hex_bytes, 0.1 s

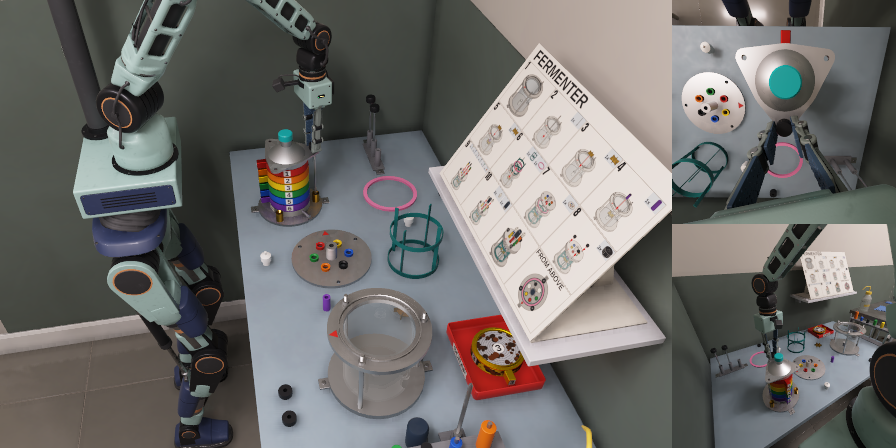R -60 861 1282, -2 100 0, -45 0 89, 25. Base. Camera 1065, 0 67 75, 100 0 0

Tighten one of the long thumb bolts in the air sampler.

8038078007FF803ACFFFF800800800
